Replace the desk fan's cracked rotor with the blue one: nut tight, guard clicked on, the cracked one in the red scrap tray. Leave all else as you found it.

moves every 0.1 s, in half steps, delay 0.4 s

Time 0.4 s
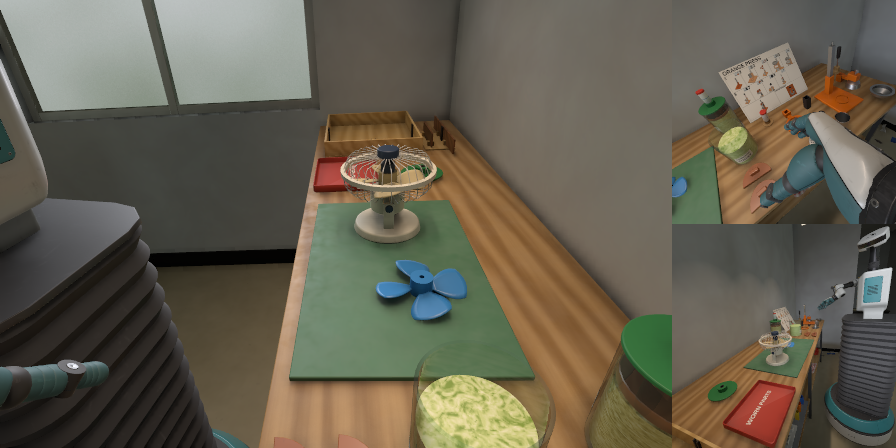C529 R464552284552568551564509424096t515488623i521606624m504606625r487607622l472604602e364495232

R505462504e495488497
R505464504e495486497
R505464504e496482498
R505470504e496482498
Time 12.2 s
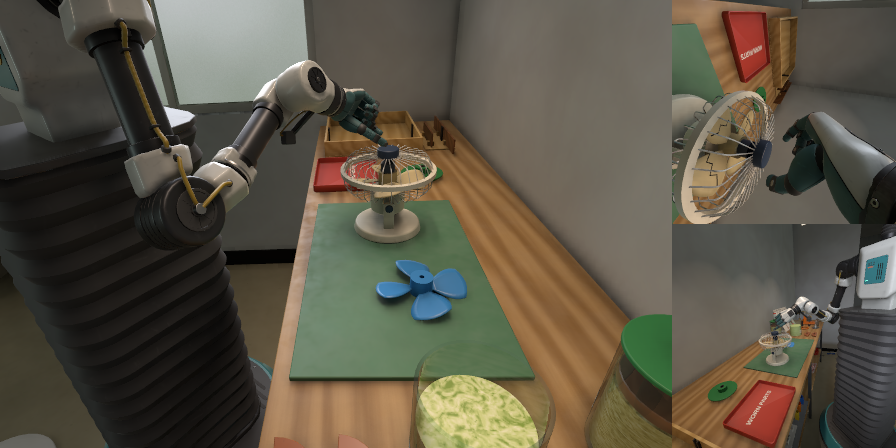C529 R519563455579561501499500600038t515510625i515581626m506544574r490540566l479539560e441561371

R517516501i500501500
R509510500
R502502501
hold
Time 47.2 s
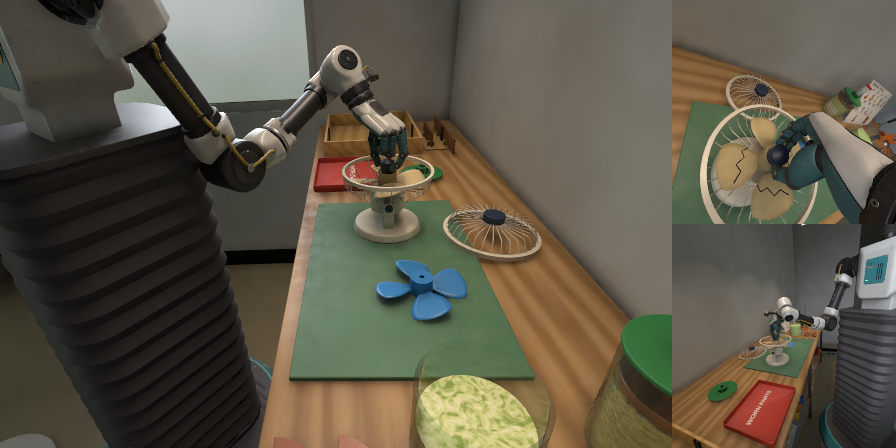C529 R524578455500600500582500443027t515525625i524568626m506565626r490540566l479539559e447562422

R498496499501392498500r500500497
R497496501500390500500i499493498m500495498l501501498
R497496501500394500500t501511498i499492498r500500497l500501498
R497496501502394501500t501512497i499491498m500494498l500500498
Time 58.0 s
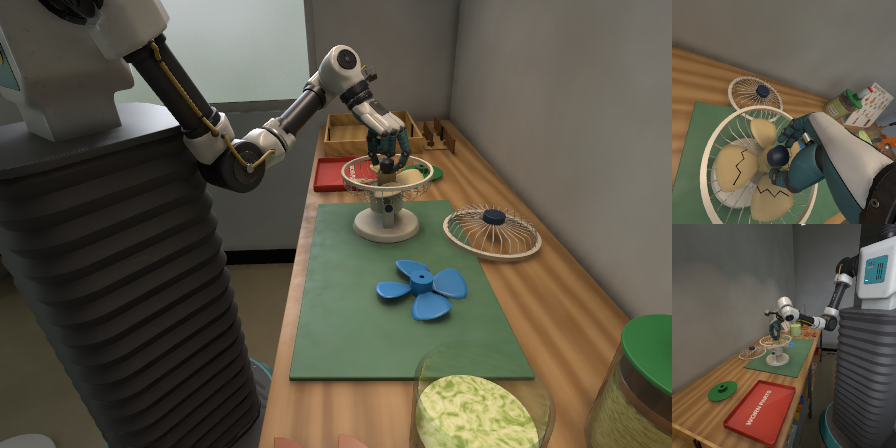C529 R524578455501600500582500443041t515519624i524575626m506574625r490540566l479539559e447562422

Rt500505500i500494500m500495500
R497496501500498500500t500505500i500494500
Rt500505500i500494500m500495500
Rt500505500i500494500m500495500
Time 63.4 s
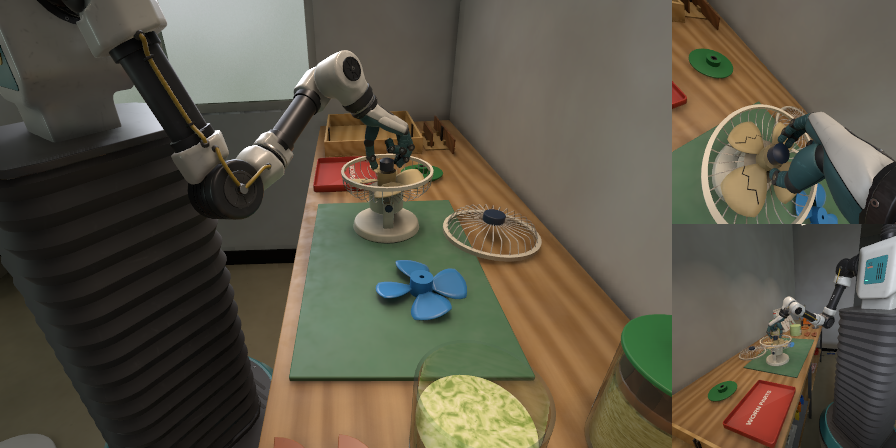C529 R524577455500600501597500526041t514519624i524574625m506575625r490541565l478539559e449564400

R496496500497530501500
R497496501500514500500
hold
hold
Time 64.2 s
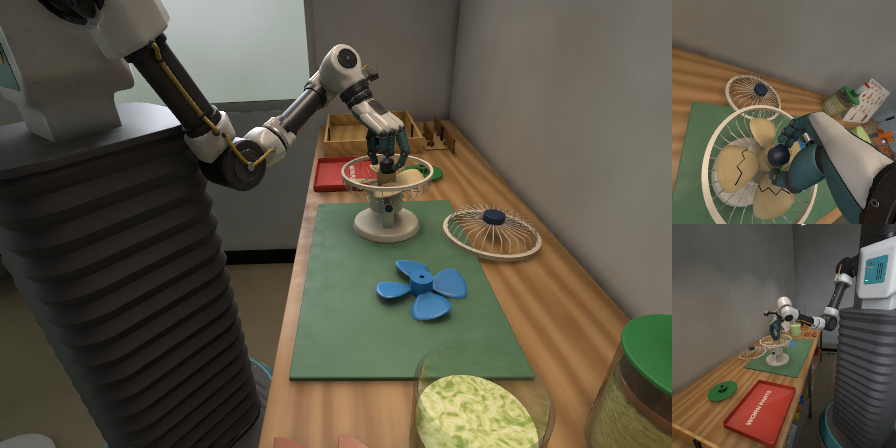C529 R524577456500600500581500441041t514519624i524574625m506575625r490541566l478539559e447562423

Rt500504500i500496500m500495500
R496498498500498500500t500504500i500496500m500495500
R496498498500496500500t500501500i500501500m500500499
R497498501500492500500t500505499i500499500m500498499
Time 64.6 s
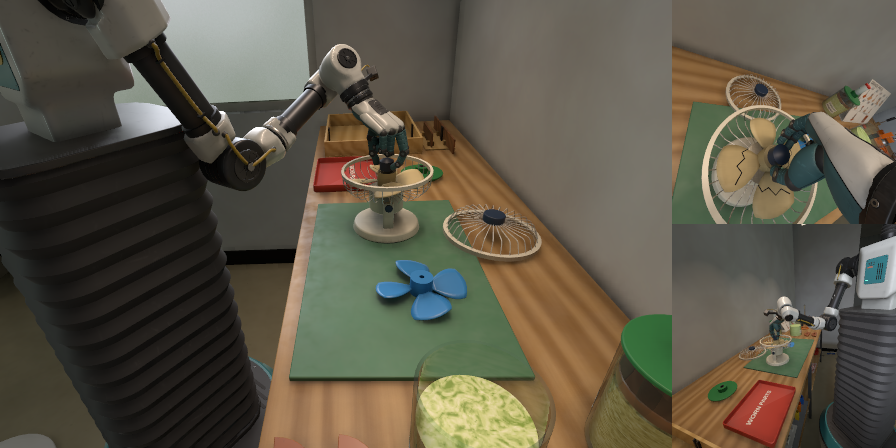C529 R524577456500600500581500442032t515523624i524570625m506569625r490541566l478539559e447562423

R497498501500478500500t500510497i499496499m500495498r500500497l501500498
R498496499500458500500t501514496i499493498m500493498
R498496499500430500500i499493498l501500497
R498496499501406498500i499493498m500493498r500500497
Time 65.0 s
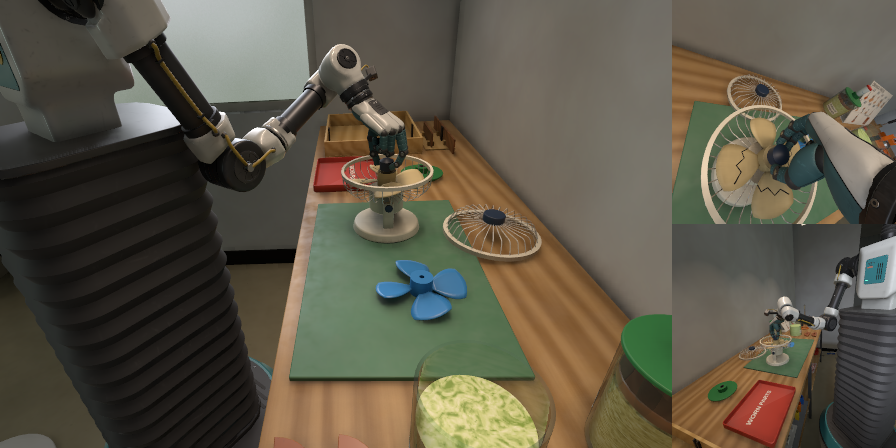C529 R524577455500600500583500444028t515525625i524569625m506567625r490541566l478539559e447562422

R498494499501394498500l500500498
R500494500501392498500t500512497r499500497l500500498
R499494502500394500500t499512497r499500497l500501498
R497494501502396501500
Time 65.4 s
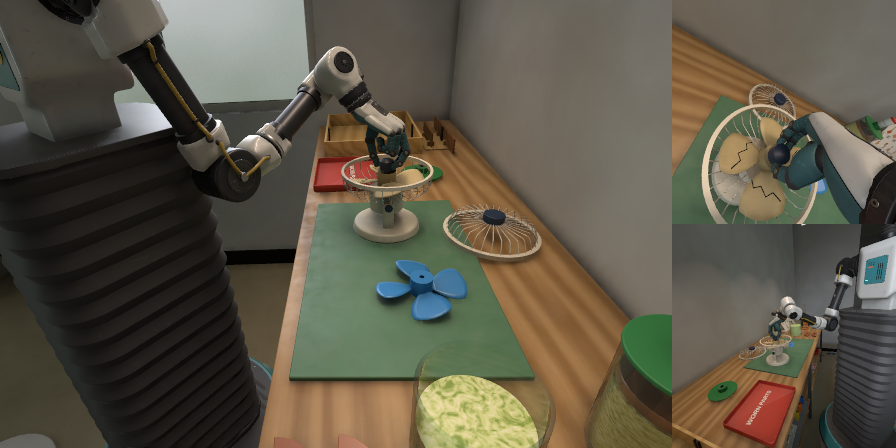C529 R524578455499600500598501479024t516527624i523568625m506566625r491541563l479539557e446564415

R497494501502396501500r500501497l500501498
R497494501502398501500
R497496503502400501500
R497496501501402503500r500501499l500501498
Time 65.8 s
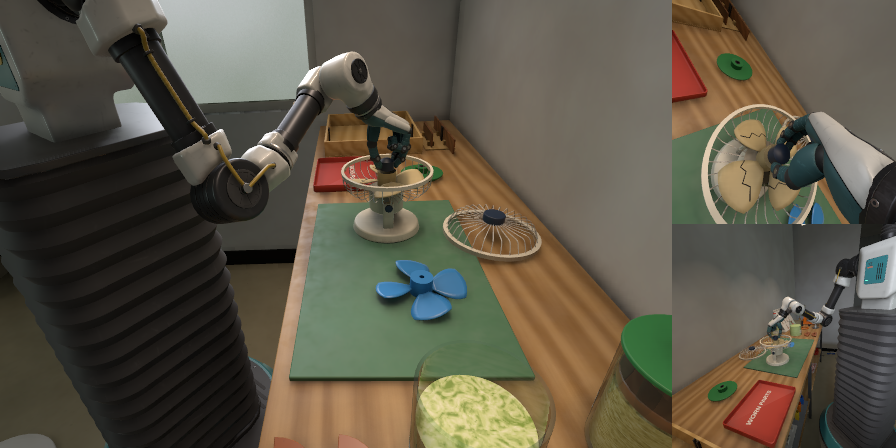C529 R524578455500600499584500554024t516527624i523568625m507566625r490540559l479540554e454562390

R497496501501404503500
R497496501501408503500
R497496501502410501500t503512497m499492497r500501499
R497496501500418500500
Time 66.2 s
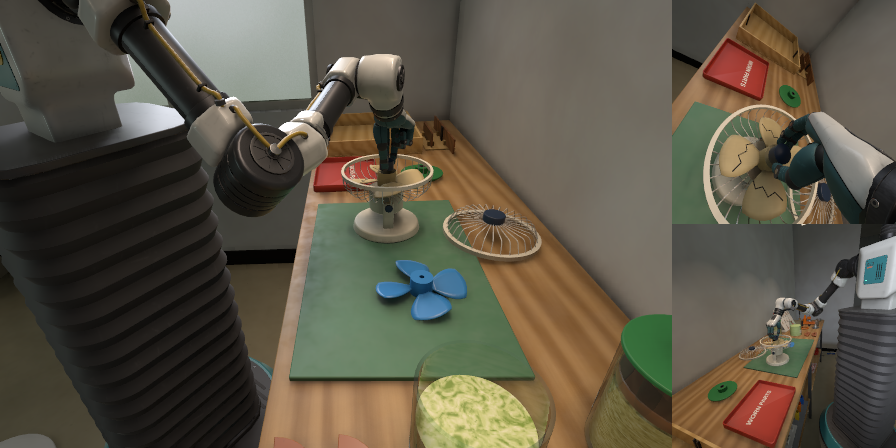C529 R524578455501600499526501597024t514528624i523568625m507566625r490541557l478541552e471546370

R496496500500432500500
R496496500500450500500
R496494498500468500500
R496490498500484500500
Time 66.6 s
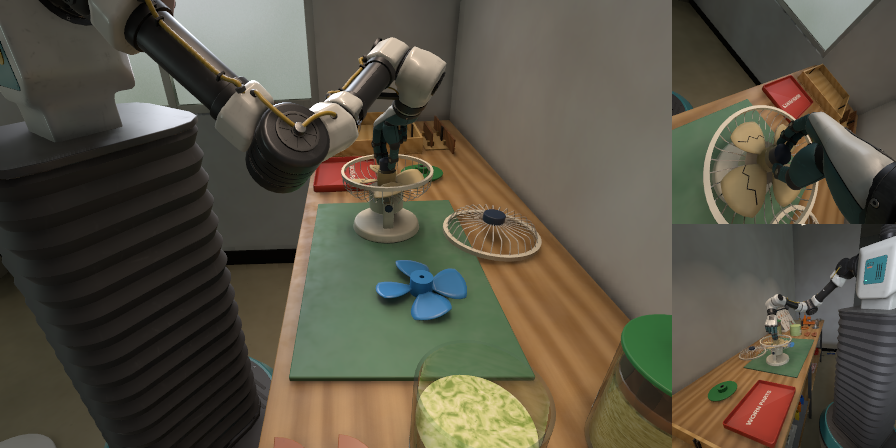C529 R524577456500600500461500592024t514528624i523567625m506566625r490542556l478542551e479541378

R496488498
R496490498498500499500i500494499m500494498
hold
hold
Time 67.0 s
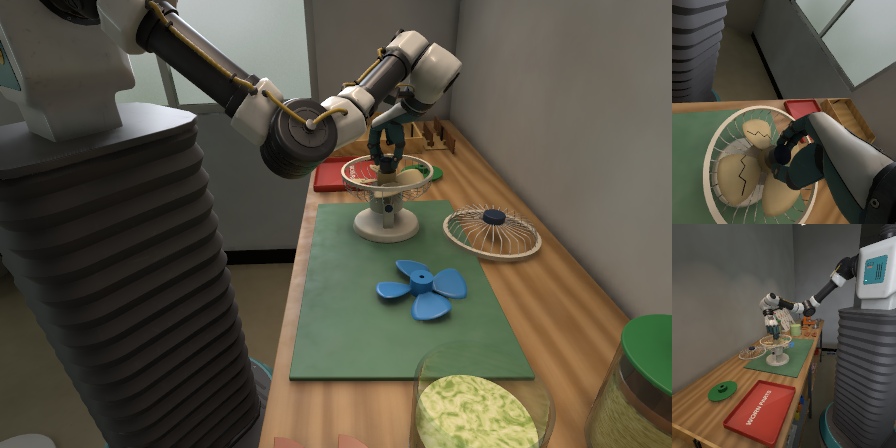C529 R524577456500600501433500575024t515527624i523567625m506565625r490543556l478542551e482542390

R498482499500502500500
R499470497500506500500
R503462495500514500500
R509464486500522500500
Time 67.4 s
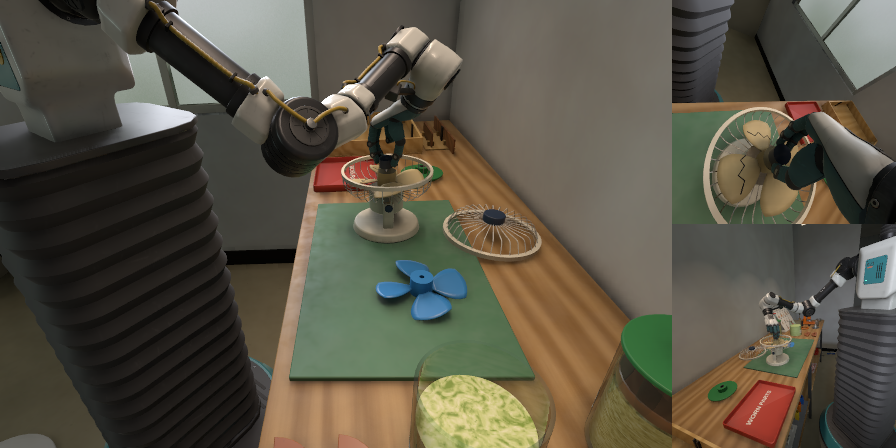C529 R524576456500600500433500574024t515527624i524567625m506565625r490543556l478542551e482542391

R520470476500530500500
R529480465500536500500
R536488459500538500500
R536496459500538500500
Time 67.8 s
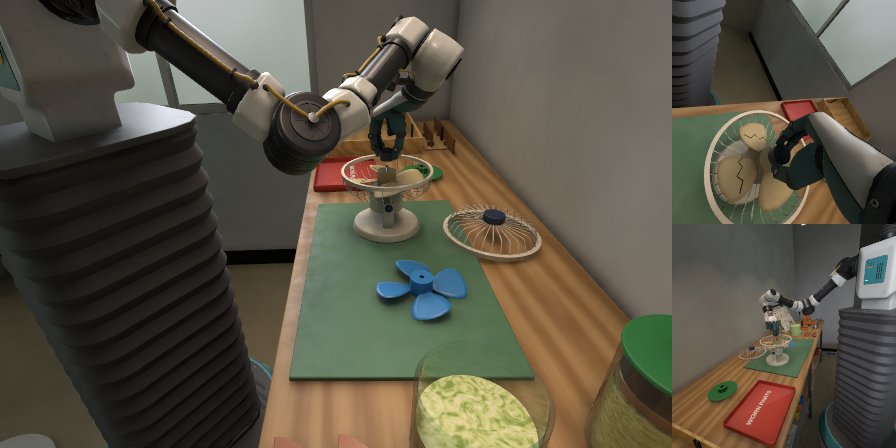C529 R525571455500600500438500578024t515527624i524567625m506565625r490543556l478542551e484540389

R536502459500540500500
R536506459501540498500
R537508458501540498500
R537512458500540500500
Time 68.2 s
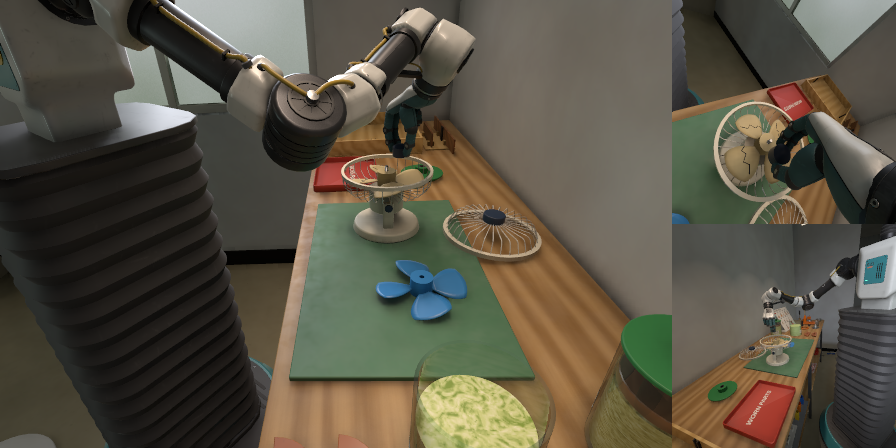C529 R531567448500600500457500590024t515527624i524567625m506565625r490543556l478542551e486532376

R538514460500540500500
R537516462500538500500
R535516461499538497500
R534518460499540497500
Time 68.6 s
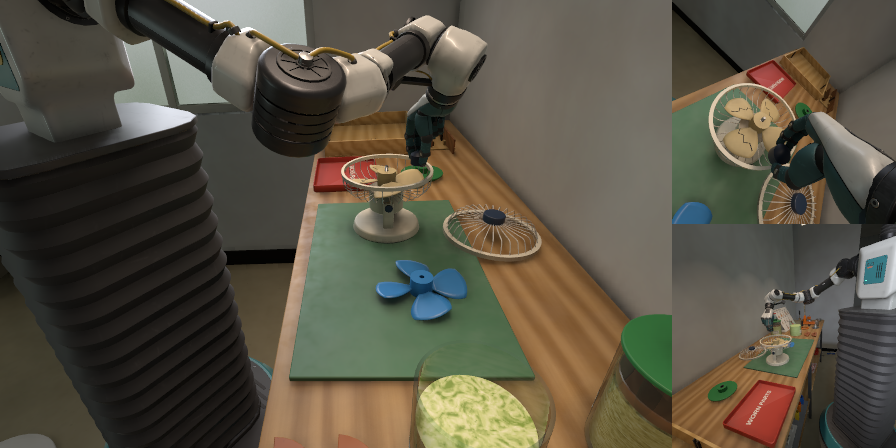C529 R540569439500600500488500599024t515527624i524567625m506565625r490543556l478542551e486522363

R534518460500540500500t500513497m500495499
R535520461500540500500
R535520461500538500500
R533522462498538499500
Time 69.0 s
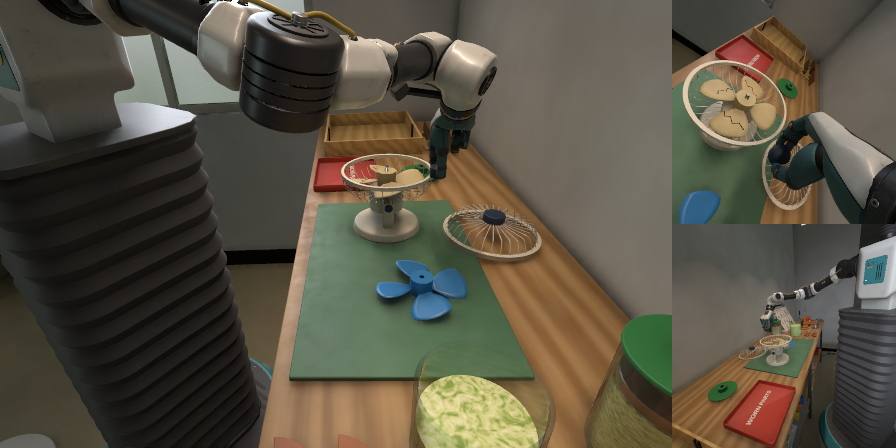C529 R548574430500600500517500599024t515527624i524567625m506565625r490543556l478542551e486514356

R533522462499538497500
R532524464501540498500
R532524464500540500500
R531526466498540499500
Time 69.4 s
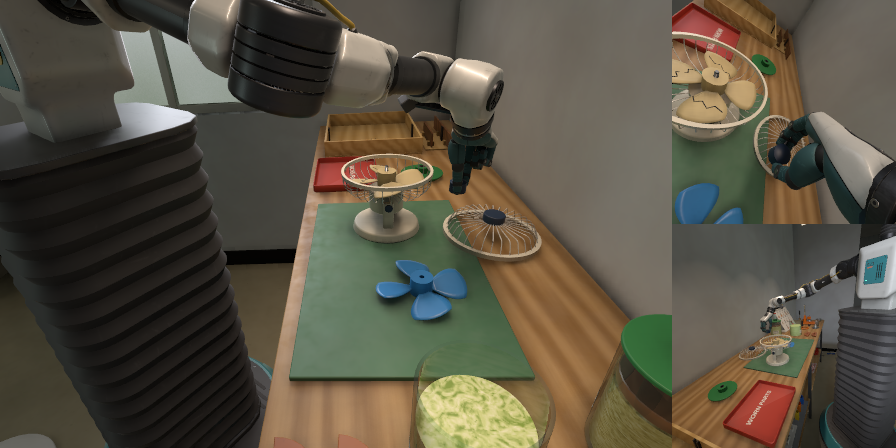C529 R556578422499600500544500590024t515528624i524567625m506566625r490543556l478542551e485509352

R531526466498540499500t501512497m500493497
R531528466500538500500
R531530466500538500500
R528532467498540499500
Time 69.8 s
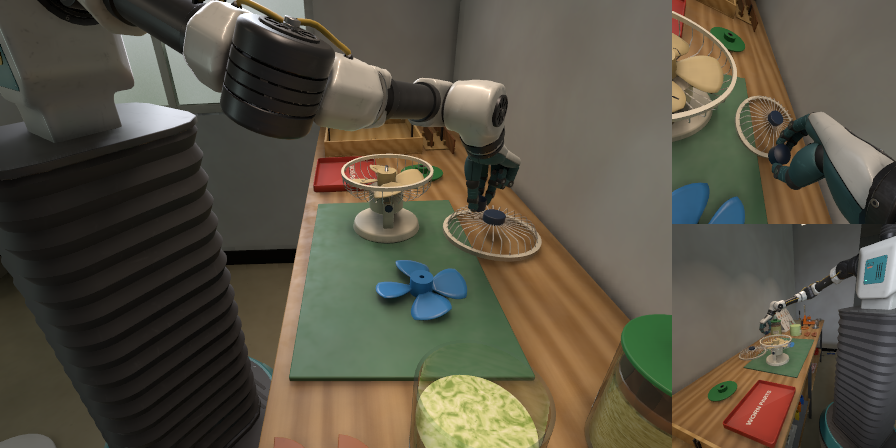C529 R564584414500600500568500573024t515528624i524567625m506566625r490543556l478542551e483514352

R528532467498540499500
R529532470499540497500
R527536470499540497500
R524538471498538499500
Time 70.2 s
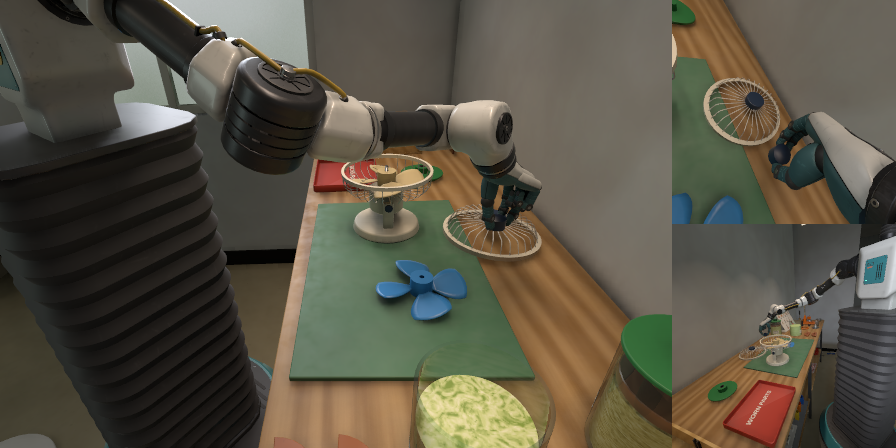C529 R571591406499600500586500551024t515527624i524567625m506565625r490543556l478542551e480525356

R522542475498538499500
R517544482498536499500
R509546489500530500500
R504544495501522498500
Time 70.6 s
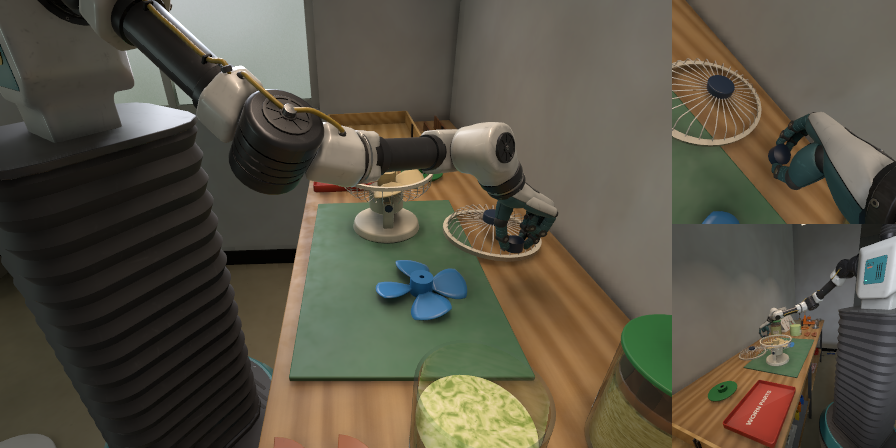C529 R577599399500600500597500524024t515527624i524567625m506565625r490543556l478542551e478534364

R501544498499512497500t502512497i498493498m500494498
R497540501498504499500
R496528500
R496516500
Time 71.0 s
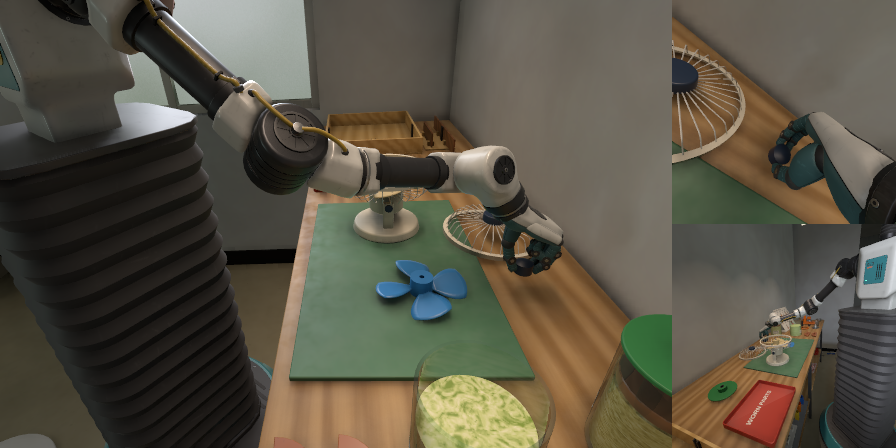C529 R581609395499600500600501500024t515527624i524567625m506565625r490543556l478542551e479541376

R496506500
hold
hold
Rt500509498i500495499m500496499
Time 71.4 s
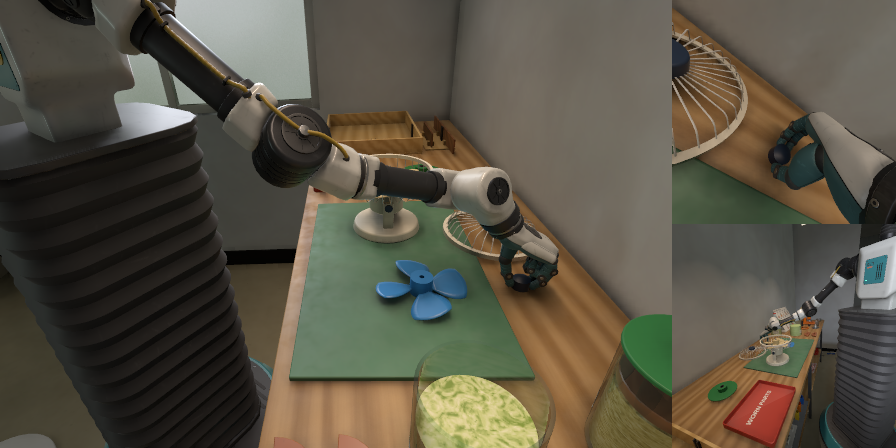C529 R581617395500600500600500497024t516527624i523567625m506565625r490543556l478542551e480543386

Rt500503500i500498500m500499500
R497496501500498500500t500499500i500501500m500501500
Rt500497500i500503500m500503500
Rt500495500i500505500m500505500
Rt500490500i500510500m500511500r500500503l501498504
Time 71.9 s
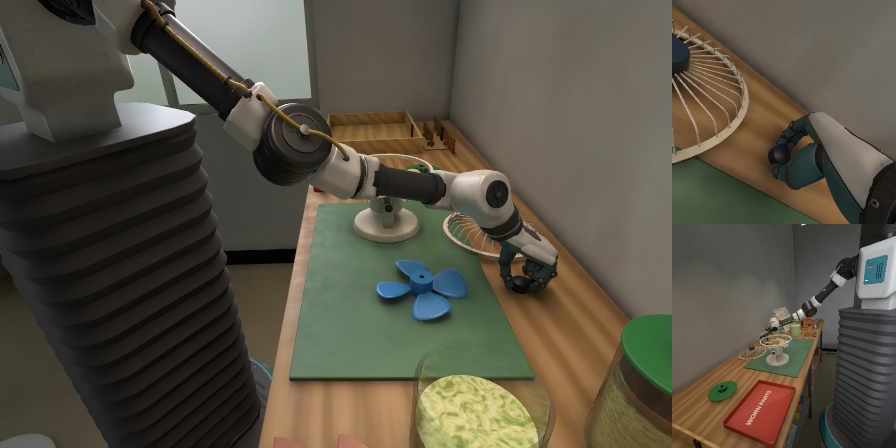C529 R581618395500600500600500497024t516527624i523567625m506565625r490543556l478542551e480543387

Rt500492500i500507500r500499503l500499503
Rr500498507l501498506
Rt500499500r500499503l500499503
Rr500500502l500500503
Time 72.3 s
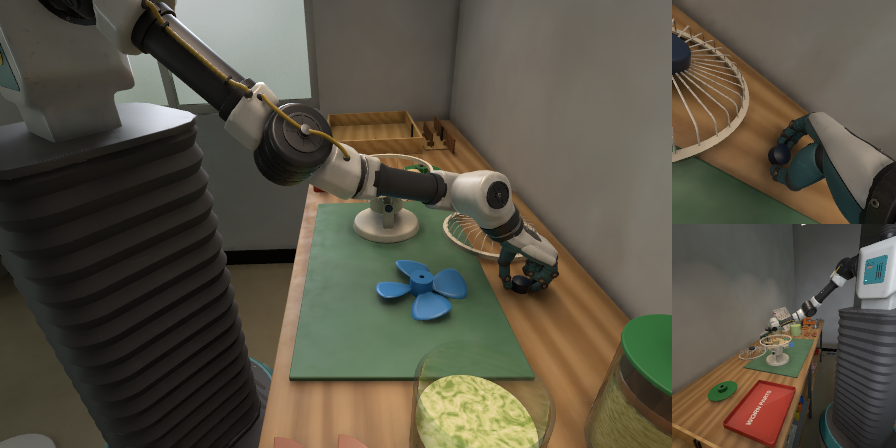C529 R581618395500600500600500498033t515523624i523571625m506569625r490543556l478542551e480543387

Rr500500502l500500502
R496494500
Rr500500502l501500502
Rr500500502
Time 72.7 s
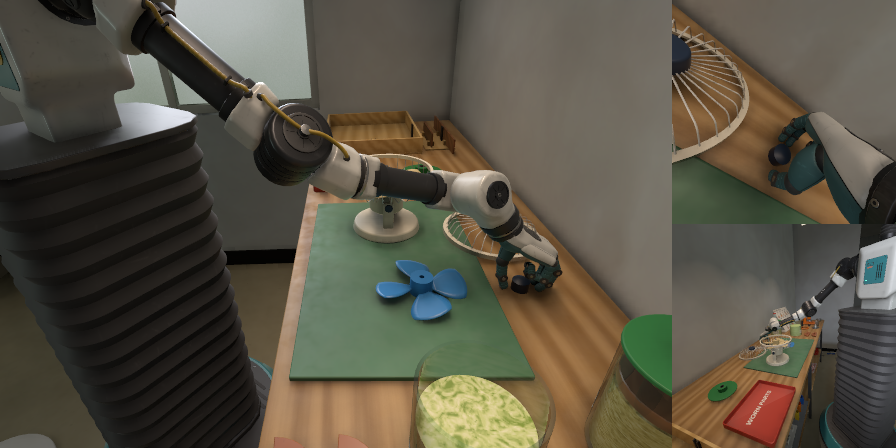C529 R581618395500600500600500498046t515516624i523577625m506577625r490541562l478540557e480543387

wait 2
R496470500r500499501
R495444502498498499500l500499500
R490424507494490499500
R482420516489480499500
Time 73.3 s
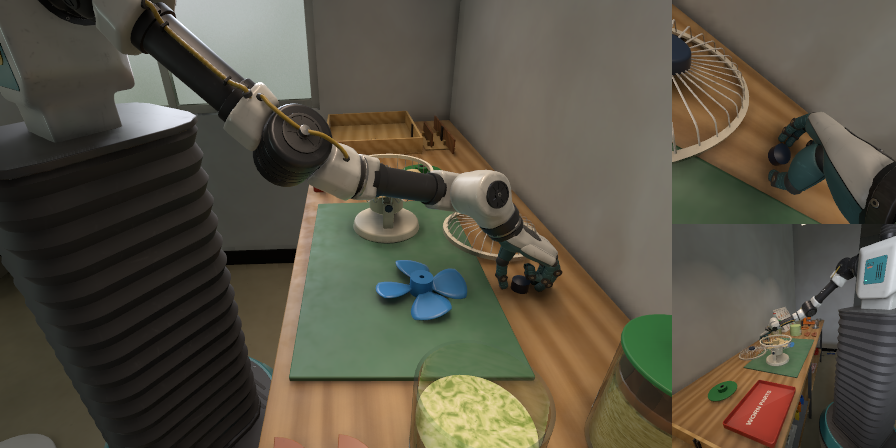C529 R581618395500600500600500498046t515516624i523577625m506577625r490541565l479540559e480543387

R463416533481466498500
R445418552478458496500
R431424563474454495500
R424430569475452493500
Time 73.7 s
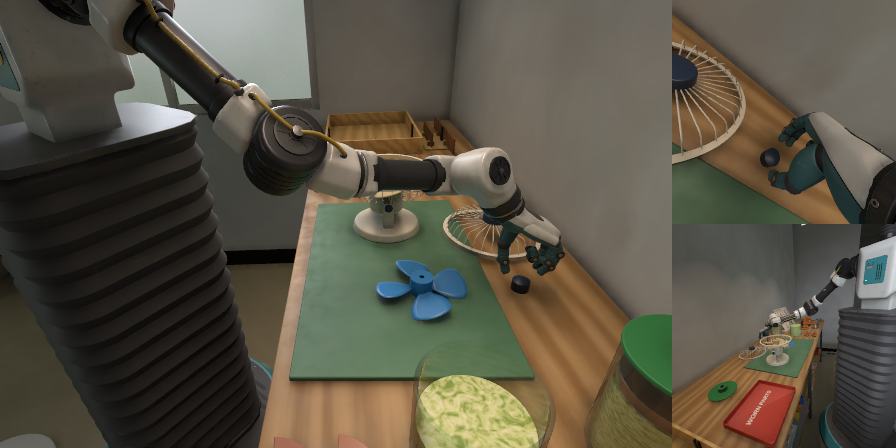C529 R580607396500600497600500502046t515517624i523577625m506577625r490540566l479539559e478542378

R421438571476450491500
R418440572476450489500
R417446574477452487500
R415450575478452486500
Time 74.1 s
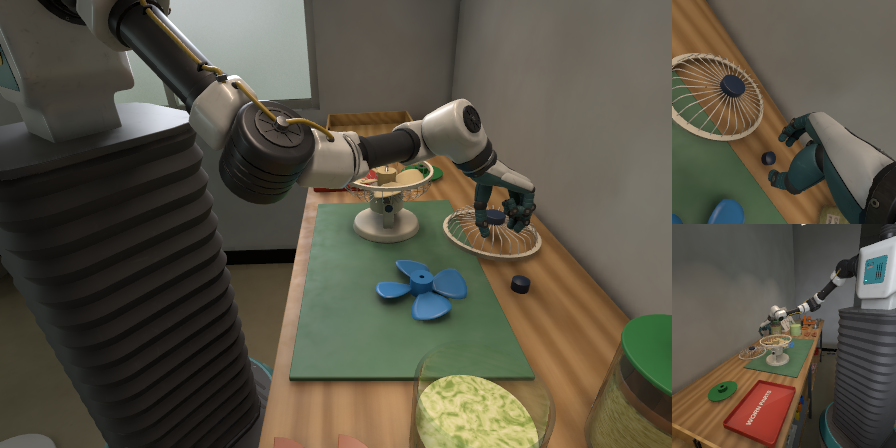C529 R569591406508598481595499532046t515517624i523577625m506577625r490540566l479539559e475537363

R414454577480452482500
R415458575482452481500
R412464576483452479500
R412468576484452477500
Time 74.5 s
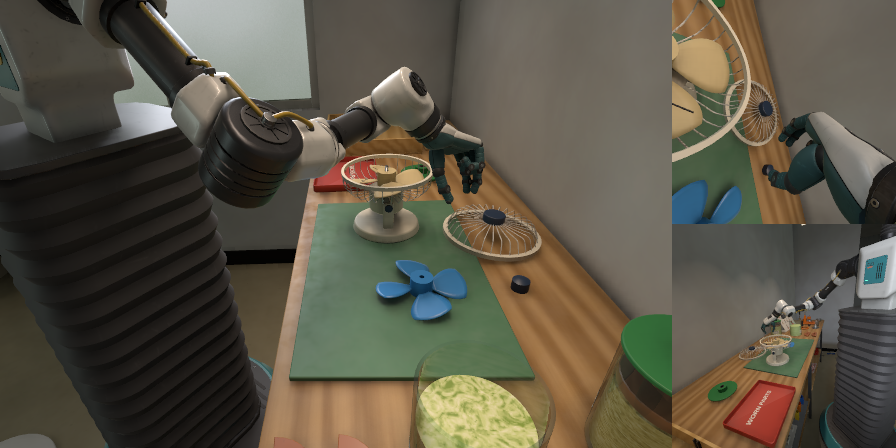C529 R552579421525592470577499563046t515517624i523577625m506577625r490540566l479539559e472535357

R410474575487452476500
R410480575489452475500
R417494570493456477500
R430510560494462480500
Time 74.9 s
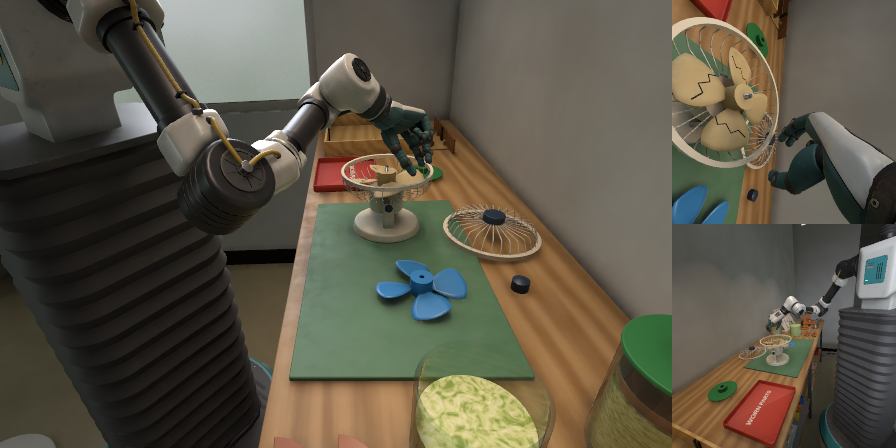C529 R535571436549582471551500586046t515517624i523577625m506577625r490540566l479539559e462548362

R451526539497468483500
R470532522498476486500
R488524508499486493500
hold
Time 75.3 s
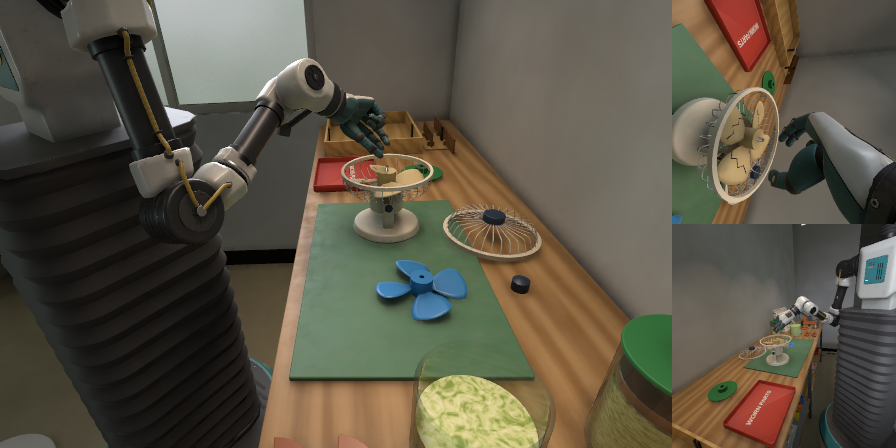C529 R518568452570570486520500598046t515517624i523577625m506577625r490540566l479539559e438565380

hold
hold
R498498504
hold
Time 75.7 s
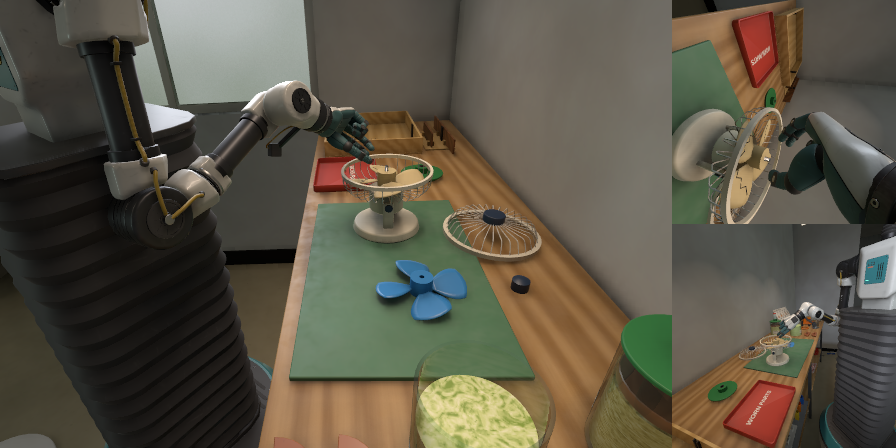C529 R513573456577564495506500600046t515517624i523577625m506577625r490540566l479539559e424567382

hold
R500500504
R502502505
hold
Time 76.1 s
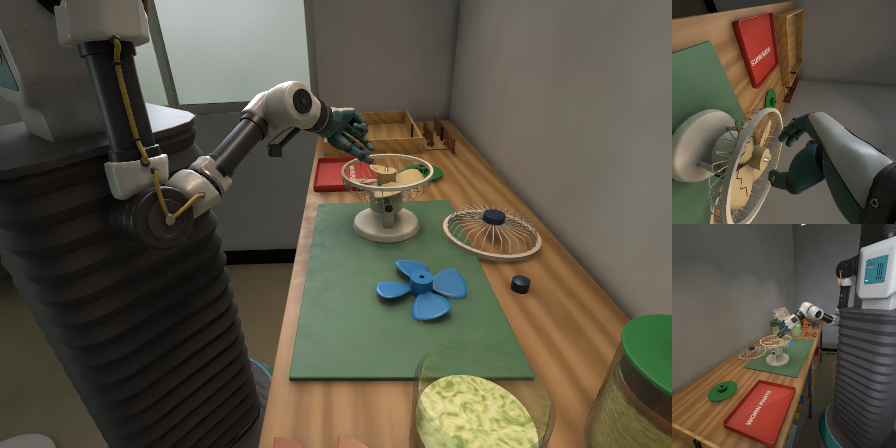C529 R513573456576564495506500600046t515517624i523577625m506577625r490540566l479539559e424567382

hold
hold
Ri500501500
Rt499495501i499506502m500493497
Rt500486502i497516502m499479485
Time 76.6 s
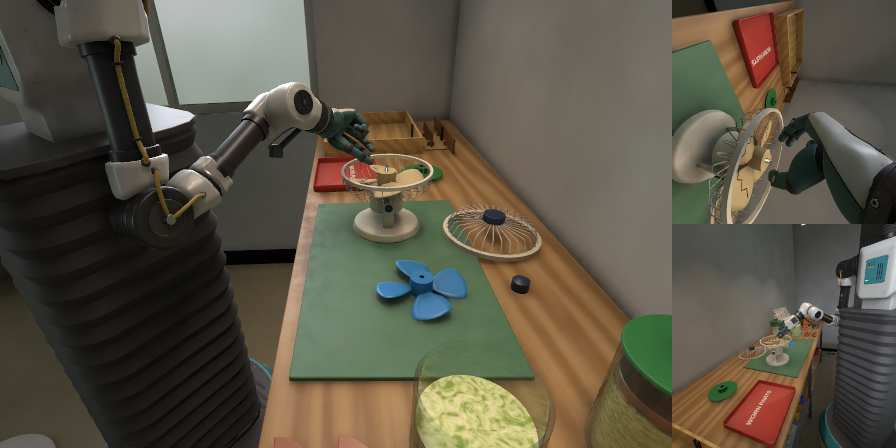C529 R513573456576564495506500600046t515517624i523577625m506577625r490540566l479539559e424567383

Rt500478500i495523499m499468466
Rt501478498i494520497m500476458
Rt500485497i495512497m501489467
Rm501498487
Rm501500494
hold
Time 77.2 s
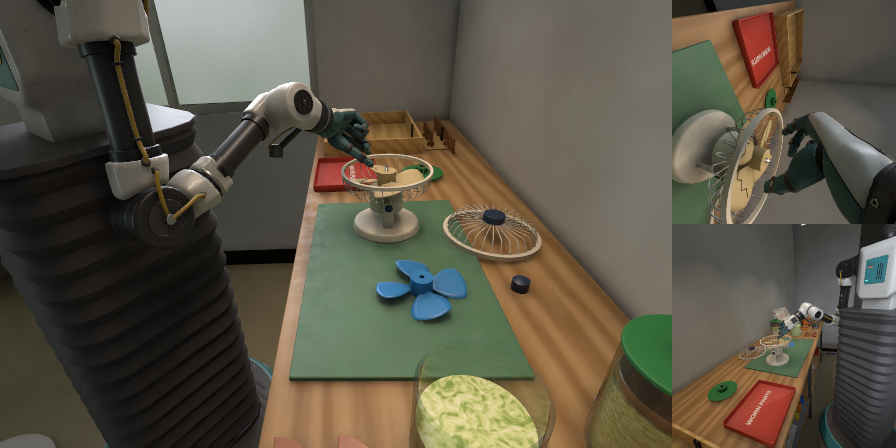C529 R513573456576564495506500600059t515499626i519598626m505549599r490540566l479539559e424567383

R504502502t500508501i499493501
R517520501t500511501i499489501
R530534501t500515501i500487501
R533536500t500512500i500487500
R529528500t500513500i500487500
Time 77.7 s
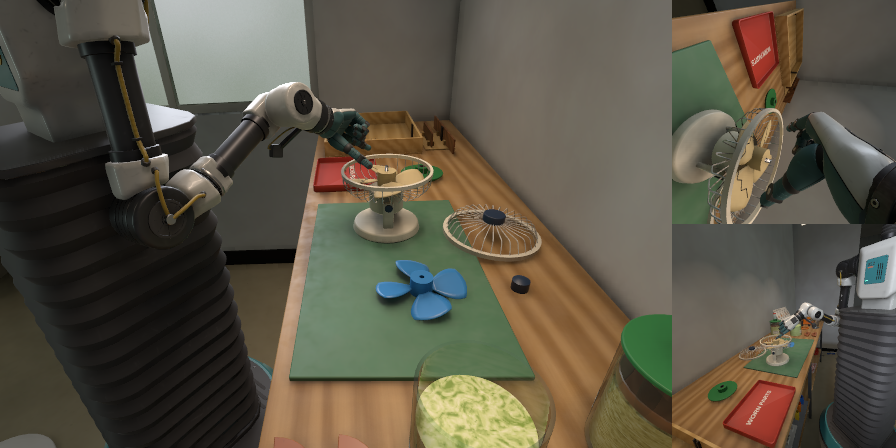C529 R513573456576564495506500600072t515488623i516606624m506544575r490540566l479539559e424567383

R522524501t500503500i500497500
R517518501t500509500i500493500m500500499r500500499l500501499
R508510502t499500500i500499500m500499500r499500500l500500501
Rt500505500i500493500m500500499l501500500
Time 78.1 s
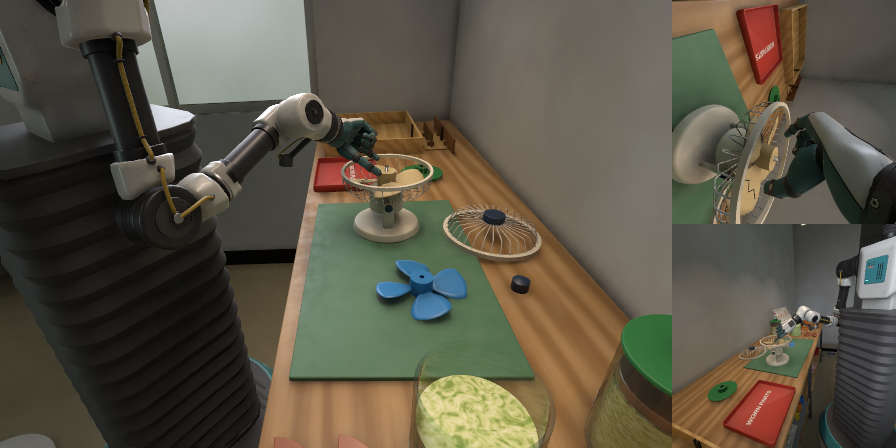C529 R518579456576564495506500600049t515503624i515590625m506544574r490540566l479539559e429566380

R499498502t500499500i500499500m500500501r500500501l500500501
Rt501505500i501494500m500500499r500501500l500500499
Rt500501500i500501500m500500501l501500500
Rl501500500
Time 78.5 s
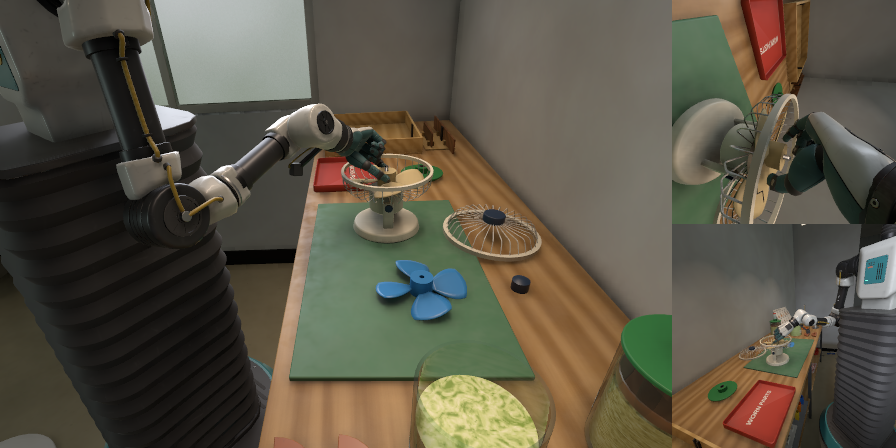C529 R522584456576564495506500600036t515512624i515581625m506544574r490540565l478539559e432565378

hold
hold
Rt500502500i500498500
Rt500505500i500495500
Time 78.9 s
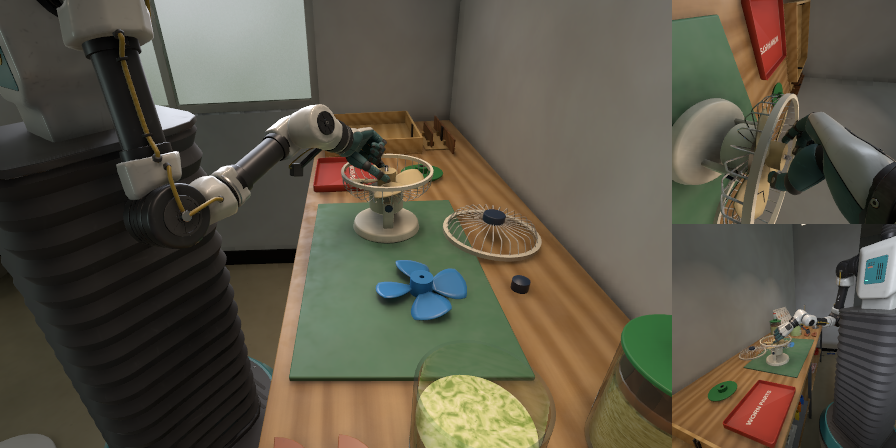C529 R523584456576564495506500600032t515514625i515578625m506544574r490541566l479539559e432565378

hold
Rt500504500i500495500
Rt500504500i500495500
Rt500504500i500499500
Rt500504500i500501500
